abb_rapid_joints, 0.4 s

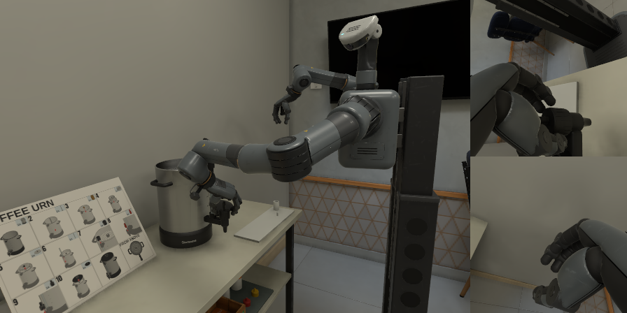R joints 113 128 -90 135 -97 83 -121, 401 -338 397, 1 0 -100, 87 -50 1, 30, tips 16 23 124, 26 70 125, 6 70 125, -13 40 66. L joints 41 66 -44 97 119 -87 -130, 495 218 139, 21 -39 -89, 89 46 0, 42, tips 17 -17 124, 26 -75 124, 6 -75 125, -13 -42 58. Torso joints 672. Base. Camera 116 1163 539, 33 -92 -20, -94 -33 -3
T_ROB_R: MoveAbsJ [112.8,127.6,-90.4,134.6,-96.9,82.8,-121.3], vmax, fine, tool0;
T_ROB_R: g_MoveTo 30.5;
T_ROB_R: Set_thumb [16.4,23.2,123.8];
T_ROB_R: Set_index [25.7,70.3,124.6];
T_ROB_R: Set_middle [5.6,70.0,124.5];
T_ROB_R: Set_ring [-13.1,40.3,66.4];
T_ROB_L: MoveAbsJ [40.5,66.5,-44.2,97.4,119.4,-86.5,-129.6], vmax, fine, tool0;
T_ROB_L: g_MoveTo 41.8;
T_ROB_L: Set_thumb [17.0,-16.8,123.6];
T_ROB_L: Set_index [26.1,-74.7,124.1];
T_ROB_L: Set_middle [5.6,-75.5,124.9];
T_ROB_L: Set_ring [-13.5,-42.4,58.2];
Set_torso [671.9];
Set_base [0.0,0.0,0.0];

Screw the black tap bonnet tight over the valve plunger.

T_ROB_R: MoveAbsJ [112.7,127.6,-90.5,134.5,-97.0,82.7,-121.3], vmax, fine, tool0;
T_ROB_R: g_MoveTo 30.7;
T_ROB_R: Set_thumb [16.6,22.7,123.4];
T_ROB_R: Set_index [25.8,70.4,124.6];
T_ROB_R: Set_middle [5.6,69.4,124.5];
T_ROB_R: Set_ring [-13.3,40.3,65.8];
T_ROB_L: MoveAbsJ [28.8,81.9,-42.3,118.5,113.3,-48.1,-94.3], vmax, fine, tool0;
T_ROB_L: g_MoveTo 46.0;
T_ROB_L: Set_thumb [17.0,-14.5,123.5];
T_ROB_L: Set_index [26.0,-77.5,125.1];
T_ROB_L: Set_middle [5.6,-78.2,124.8];
T_ROB_L: Set_ring [-13.2,-40.3,66.3];
